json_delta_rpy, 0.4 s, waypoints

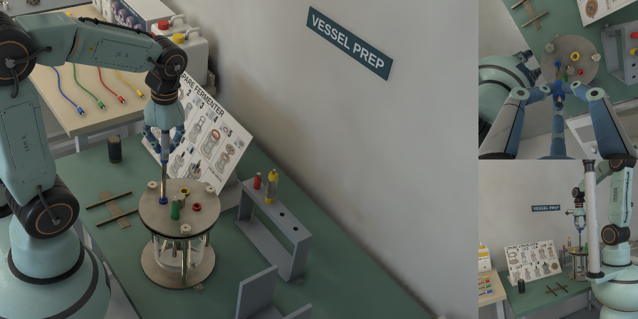R 290 25 1170, -1 0 -100, 59 -81 -1, 13, tips 0 -13 146, 12 7 146, -14 8 146. Base. Camera -193 -899 2036, 46 61 -65, 83 -55 8

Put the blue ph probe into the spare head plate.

{"arm": {"position": {"x": 1.2, "y": 0.6, "z": -80.0}, "rotation": {"roll": 0.0, "pitch": -0.1, "yaw": 0.0}, "grip": 0.00, "thumb": {"thumb_x": 0.0, "thumb_y": 13.2, "thumb_z": -7.1}, "index": {"index_x": -19.4, "index_y": -9.9, "index_z": -12.0}, "middle": {"middle_x": 21.0, "middle_y": -10.0, "middle_z": -13.0}}, "base": {"forward": 0.0, "left": -0.1, "turn_left": 0.0}}
